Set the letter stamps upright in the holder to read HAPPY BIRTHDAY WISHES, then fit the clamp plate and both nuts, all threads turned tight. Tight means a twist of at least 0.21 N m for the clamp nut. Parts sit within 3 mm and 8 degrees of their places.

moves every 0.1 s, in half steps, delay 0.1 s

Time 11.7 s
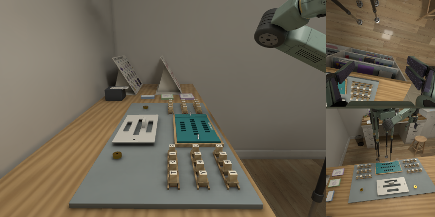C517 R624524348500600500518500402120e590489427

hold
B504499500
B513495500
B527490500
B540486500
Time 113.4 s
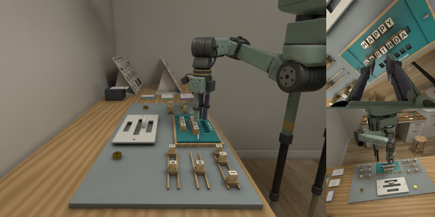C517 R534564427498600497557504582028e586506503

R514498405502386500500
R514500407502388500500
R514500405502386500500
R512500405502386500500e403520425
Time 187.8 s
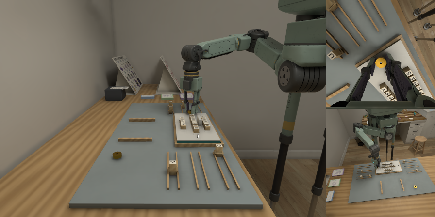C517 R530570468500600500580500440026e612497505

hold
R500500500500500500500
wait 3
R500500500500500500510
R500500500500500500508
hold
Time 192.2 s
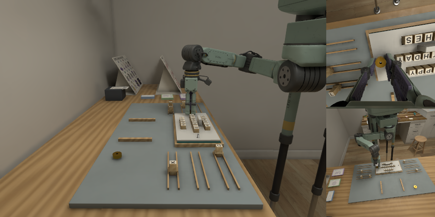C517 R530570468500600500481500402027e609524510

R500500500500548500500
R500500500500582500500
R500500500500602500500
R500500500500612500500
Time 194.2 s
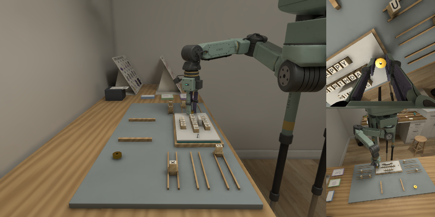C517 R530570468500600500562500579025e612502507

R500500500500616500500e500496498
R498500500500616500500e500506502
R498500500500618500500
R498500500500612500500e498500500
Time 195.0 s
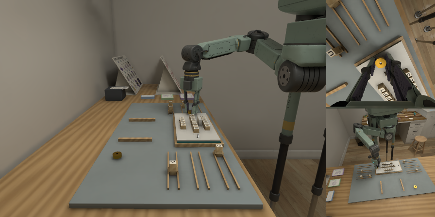C517 R530570468500600500581500441025e612498506

R498500500
hold
R498500500500498500510
R498500500500498500508
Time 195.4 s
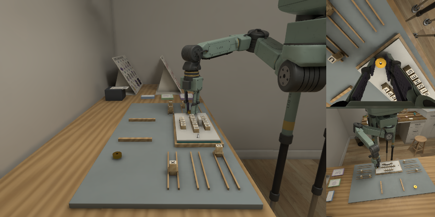C517 R530570468500600500576500435025e612497505

hold
hold
R502500500500486500500
R500500500500452500500
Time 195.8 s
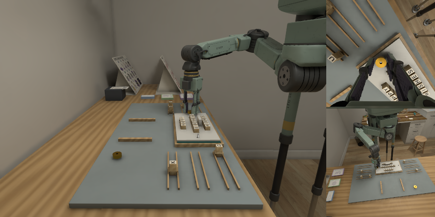C517 R530570468500600500577500436034e612497505

R500500500500420500500
R500500500500398500500
R500500500500390500500
R500500500500384500500e498538510
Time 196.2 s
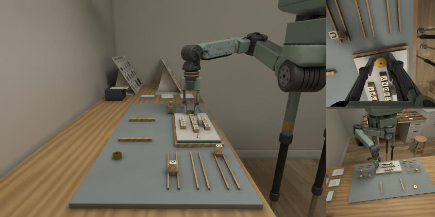C517 R530570468500600500599500489034e612501507

R500500500500384500500
R500500498500386500500
R500500498500386500500
R500500500500384500500
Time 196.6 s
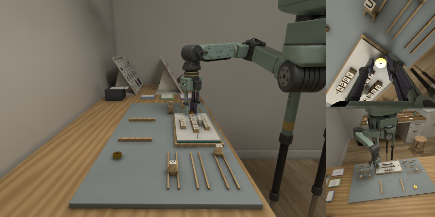C517 R530570468500600500575500566034e611508508

R500502500500384500500
R500502500500384500500
R500500500500382500500
R502498500500384500500
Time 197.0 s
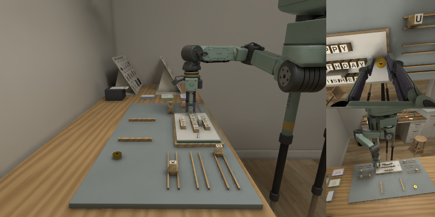C517 R530570468500600500502500600034e611513509

R500500500500384500500
R500502500500384500500
R500500500500384500500
R500500500500386500500
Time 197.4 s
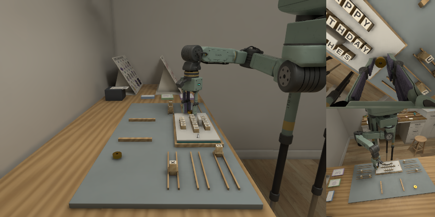C517 R530570468500600500427500568034e610518510

R500500500500384500500e494524501
R500500500500382500500
R500500500500384500500e500500500
R500500500500386500500e502480498
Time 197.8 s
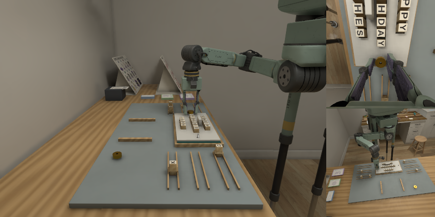C517 R530570468500600500400500492034e609522510

R500500502500386500500
R500500502500384500500
R500500500500388500500
R500500500500396500500
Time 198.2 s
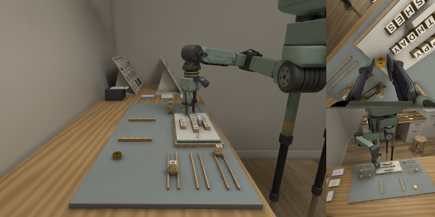C517 R530570468500600500438500421034e610522510

R500500500500418500500
R500500500500456500500
hold
hold
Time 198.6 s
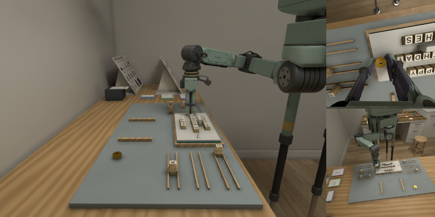C517 R530570468500600500481500402034e609524510

R500500500500502500490
hold
hold
hold
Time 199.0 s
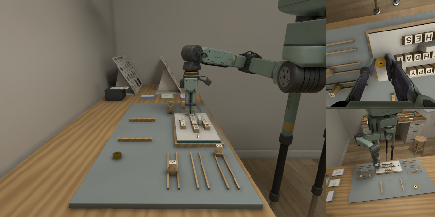C517 R530570468500600500481500402027e609524510

hold
hold
R500500500500512500496
R500500500500546500500
R500500500500580500500
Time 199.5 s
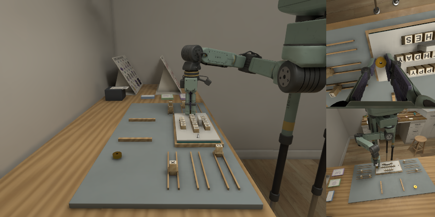C517 R530570468500600500478500403026e609524510

R500500500500602500500
R500500500500614500500
R500500500500616500500
R500500500500616500500
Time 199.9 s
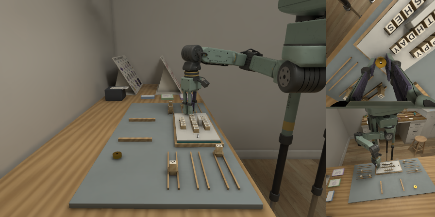C517 R530570468500600500422500437026e610521510

R500500500500614500500
R500500500500616500500
R500500500500614500500
R500500500500618500500e502482498
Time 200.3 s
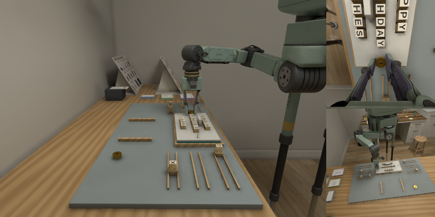C517 R531570468500600500401500515026e611516509

R500500500500616500500
R498502500500616500500
R498502500500614500500
R498502500500616500500
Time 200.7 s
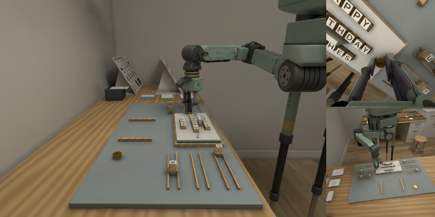C517 R530570468500600500444500583026e611511509

R500502500500616500500
R500502500500616500500
R500502502500616500500
R500502502500614500500
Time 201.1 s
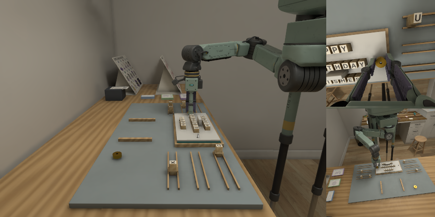C517 R530570468500600500524500597026e612505508

R500502502500616500500
R500502502500618500500
R500502502500618500500e500494498
R500502502500618500500e500508502
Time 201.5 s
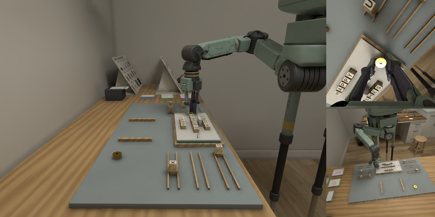C517 R530570468500600500587500549026e612498506

R500502500500616500500
R500502500500614500500
R500502500500604500500e502472490
R500502500500582500500
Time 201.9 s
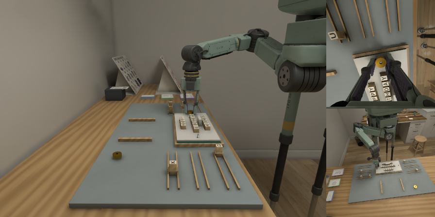C517 R530570468500600500595500468026e612496505

R500502500500546500500
hold
hold
R500502500500500500510
